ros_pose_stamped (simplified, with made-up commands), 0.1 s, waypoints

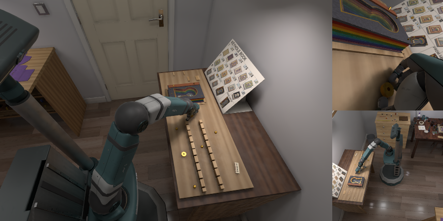R 509 400 14, 0 0 -100, 77 64 0, 21, tips 16 22 106, 17 72 107, 6 44 74. Base. Camera 268 -174 811, 9 63 -77, 99 -17 -2
pose: {position: {x: 0.5095, y: 0.3999, z: 0.0144}, orientation: {x: -0.422, y: -0.907, z: 0.000, w: 0.001}}
gripper: {position: 0.0213}
thumb: {thumb_x: 0.0164, thumb_y: 0.0216, thumb_z: 0.1063}
index: {index_x: 0.0168, index_y: 0.0720, index_z: 0.1073}
middle: {middle_x: 0.0061, middle_y: 0.0438, middle_z: 0.0742}
base: {forward: 0.0000, left: 0.0000, turn_left: 0.000}

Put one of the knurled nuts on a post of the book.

pose: {position: {x: 0.5095, y: 0.3999, z: 0.0147}, orientation: {x: -0.427, y: -0.904, z: 0.003, w: 0.002}}
gripper: {position: 0.0140}
thumb: {thumb_x: 0.0174, thumb_y: 0.0266, thumb_z: 0.1063}
index: {index_x: 0.0170, index_y: 0.0658, index_z: 0.1073}
middle: {middle_x: 0.0061, middle_y: 0.0438, middle_z: 0.0743}
